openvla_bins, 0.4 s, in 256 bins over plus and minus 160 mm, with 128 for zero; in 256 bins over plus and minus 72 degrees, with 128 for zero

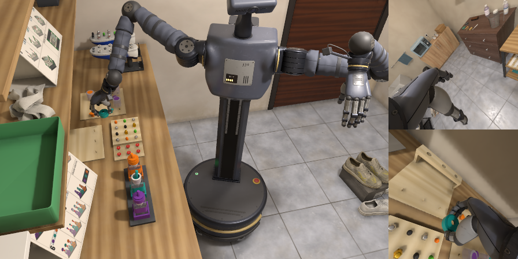R -447 -84 1666, 9 65 76, -99 11 2, 39, tips 15 18 124, 24 72 125, 6 73 125, -10 42 56, -22 42 51. L 492 -58 1123, -1 74 68, 15 -67 73, 96, tips 15 12 123, 21 -106 124, 4 -106 125, -13 -107 122, -28 -104 102. Base. Camera 1184, 1 -74 -68

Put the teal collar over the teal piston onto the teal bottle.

148 159 72 133 109 107 65 128 128 128 128 128 128 128 128 128 128 128 128 128 128 128 128 128 128 128 128 128 255 128 128 128 128 128 128 128 128 128 128 128 128 128 128 128 128 128 128
